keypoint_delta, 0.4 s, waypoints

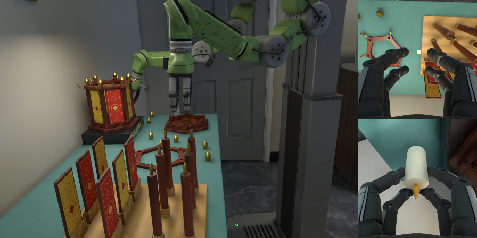R -296 353 1421, -41 90 14, -34 -1 -94, 32, tips 18 -25 146, 18 22 146, -18 4 146, -18 -6 145. L -6 206 758, -5 100 1, -11 1 -99, 30, tips 18 24 146, 18 -23 147, -18 -23 147, -18 23 147. Base. Camera 455, -2 31 95, 100 6 0

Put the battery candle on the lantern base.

R552483500499510448541510471t500518494i500476491m500477487r500521487 L501500500500499495500499504t500500500i500500500m500499500r500501500
